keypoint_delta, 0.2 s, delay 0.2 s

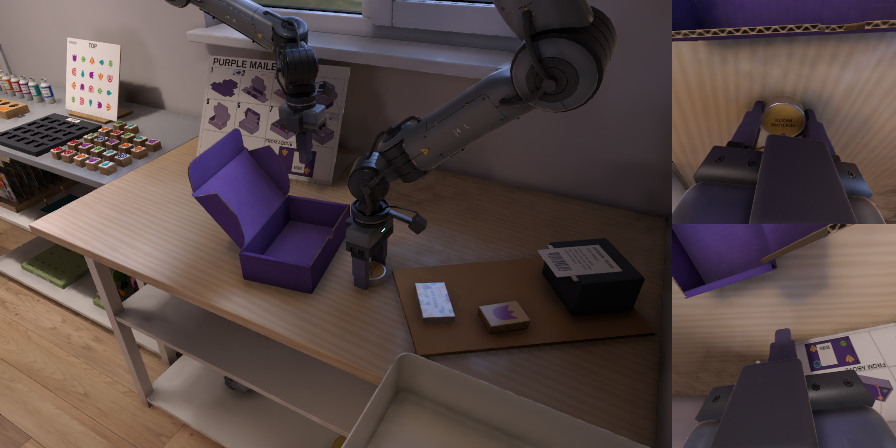R -86 495 1033, 0 100 0, -91 0 42, 0. L 48 605 742, 0 100 0, 54 0 84, 57. Base. Camera 619, -2 55 83, 100 3 0

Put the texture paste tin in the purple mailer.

R500500500 L500492500497500495503500505 B500500500
